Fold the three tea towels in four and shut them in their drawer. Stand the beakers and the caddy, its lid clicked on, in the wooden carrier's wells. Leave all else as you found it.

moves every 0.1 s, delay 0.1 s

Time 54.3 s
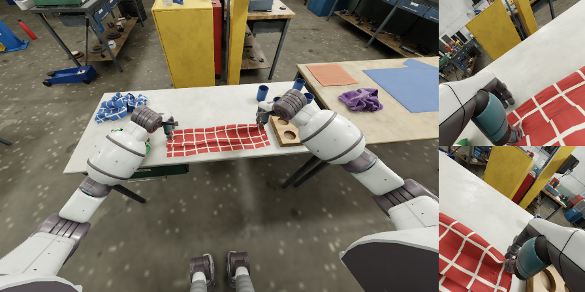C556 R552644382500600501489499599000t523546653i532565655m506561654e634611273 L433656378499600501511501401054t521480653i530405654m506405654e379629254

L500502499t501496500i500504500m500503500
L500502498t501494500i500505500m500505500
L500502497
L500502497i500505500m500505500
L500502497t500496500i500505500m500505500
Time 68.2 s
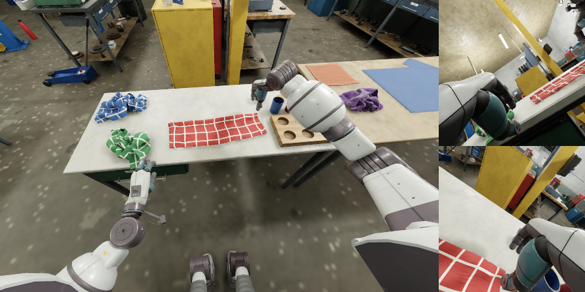C556 R549636412500600500490500599061t521517653i530599654m506599654e621605297 L424653318491563577506578437030t521467654i530417655m506417654e374616163

L477539483511500501500
L476540485511500501500e486494510
L476540487510500502500e483497519
L476540490510500501500e490504520
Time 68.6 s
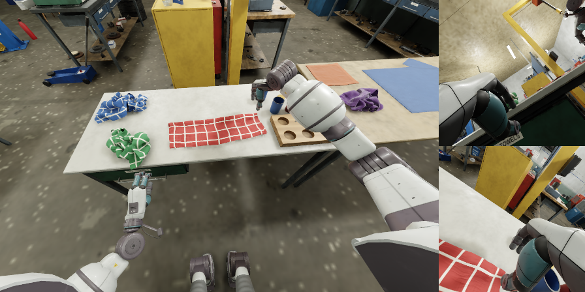C556 R549636412500600500490500599061t521517653i530599654m506599654e622605297 L415667311491550586505587450030t521467654i530417655m506417654e374614160

L476542495510500501500e500514520
L477542500510500501500
L480540506509500501500
L483534511508500501500
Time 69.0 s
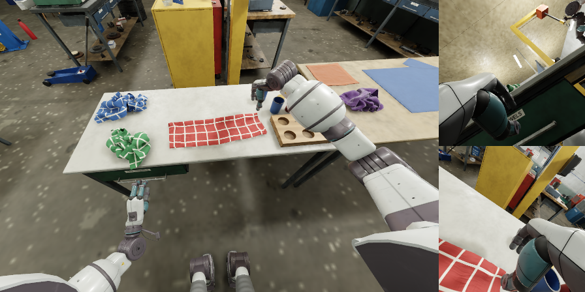C556 R549636412500600500490500599061t521517653i530599654m506599654e622605297 L406683310491536593503593464030t521467654i530417655m506417654e372617168

R500500500 L487527512506499501500
L490520510504499501500
L494513506
hold
